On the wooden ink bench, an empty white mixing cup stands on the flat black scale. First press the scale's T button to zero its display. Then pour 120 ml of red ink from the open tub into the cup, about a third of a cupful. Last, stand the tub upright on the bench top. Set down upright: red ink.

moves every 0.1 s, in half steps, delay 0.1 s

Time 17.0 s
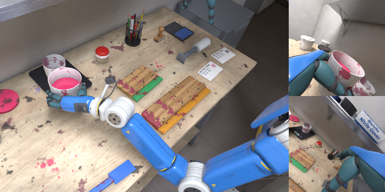C550 R563616444500600500426500567096t515488623i521606624m504606625e647588477 L454663383452538579586502551093t514511623i520400626m504405626e564683321

L445478561469484503500
L453482563467488502500
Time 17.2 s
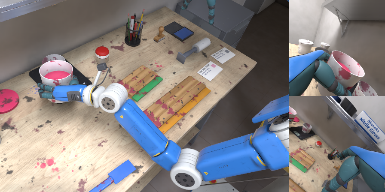C550 R563616444500600500425500567096t515488623i521606624m504606625e647587477 L447661389447544573583507556093t515511623i520400626m504405626e558679330

L461484560467490500500
L472488558467492500500
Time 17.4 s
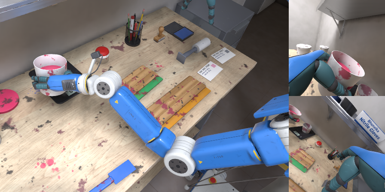C550 R563616444500600500426500567096t515488623i521606624m504606625e647587477 L440660397443553563580516558093t515511623i520400626m504405626e551671340

L480490557467496500500t501468505i500519502m501515499e465442551
L489490549471498501500
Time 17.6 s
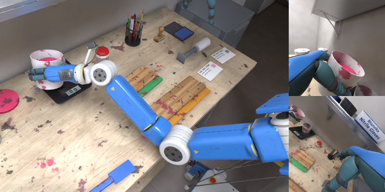C550 R563616444500600500426500567096t515488623i521606624m504606625e647587477 L437660401442558557579520558093t515511623i520400626m504405626e550668343

L495490538477500502500
L501492529484500501500
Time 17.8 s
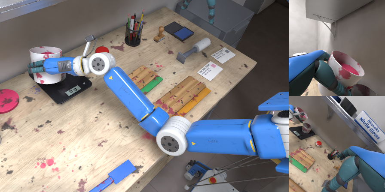C550 R563616444500600500426500567096t515488623i521606624m504606625e647587477 L435660407442565549578528556092t514510623i520402626m504405626e546661349

L504492521488500500500
hold
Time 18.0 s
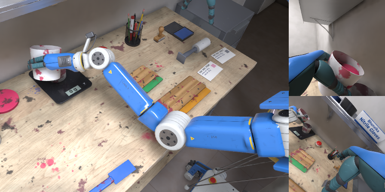C550 R563616444500600500425500567096t515488623i521606624m504606625e647587477 L434660409441567546578530555091t514510624i520402626m504404626e546660350

hold
hold
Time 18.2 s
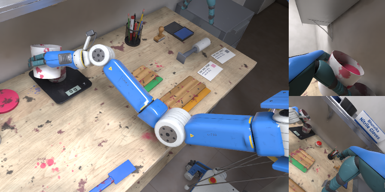C550 R563616444500600500425500567096t515488623i521606624m504606625e647587477 L434660411442568544578532554091t514510624i520402626m504404626e546659351

L504492499
hold
